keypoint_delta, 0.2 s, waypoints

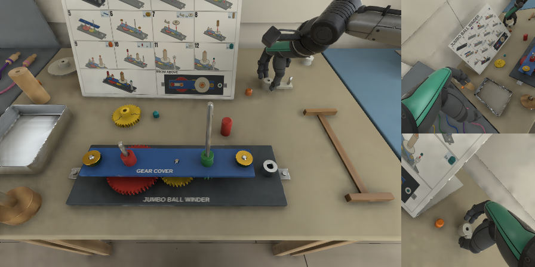R 191 331 448, 0 100 0, -22 0 98, 40, tips 15 19 124, 23 74 125, 6 74 125, -10 40 66, -22 39 59. L -443 52 203, 8 100 -5, -44 -1 -90, 70, tips 15 -4 124, 24 -89 125, 6 -89 125, -10 -40 66, -22 -40 59. Base. Head 0 34. Camera 356, 0 79 61, 100 0 0

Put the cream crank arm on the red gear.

R501500500498501510502501491t501505500i500495500m500495500r500500500l501500500 L500500500498500496502500504t500500500i500500500m500500500r500500500l501500500 B500500500
